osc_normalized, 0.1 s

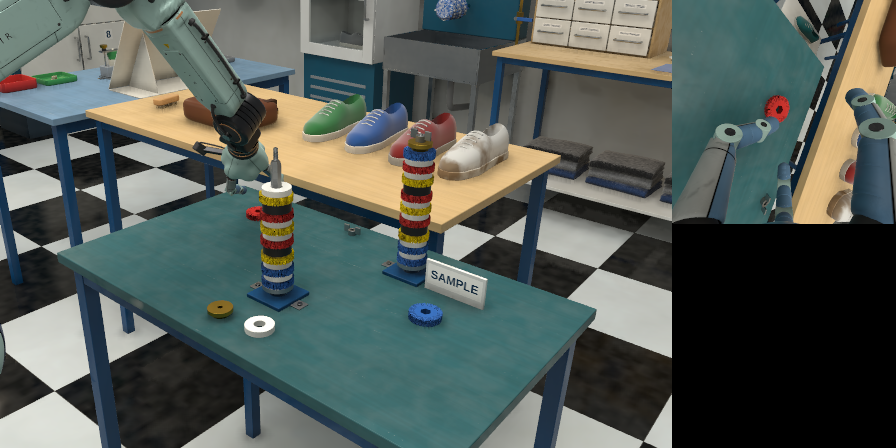R 656 70 102, 47 46 -75, 87 -9 49, 93, tips 0 -15 147, 71 41 147, -58 33 147. Base. Camera -248 -930 612, 70 58 -41, 65 -76 2

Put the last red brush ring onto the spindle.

[0.055, 0.075, -0.085, 0.000, 0.000, 0.000, -0.31, 0.000, 0.000, 0.000, 0.000, 0.000, 0.000, 0.000, 0.000, 0.000, 0.000, 0.000, 0.000]
